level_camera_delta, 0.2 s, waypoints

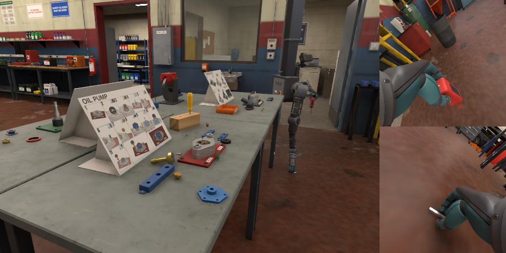R 1126 1222 2396, 1 100 6, -29 6 -95, 22, tips 15 29 125, 21 65 125, 4 66 125, -12 66 122. L 1547 547 3026, 0 100 0, -95 0 31, 36, tips 15 -21 124, 22 -71 125, 4 -72 125, -12 -65 122. Base. Camera 1237, 0 29 96, 100 -1 0

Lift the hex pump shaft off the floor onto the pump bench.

R500501500500500500499t500500500i500499499m500500500r500502500 L500498500500500500485t503460485i499524492m501515494r500504498 B500500500
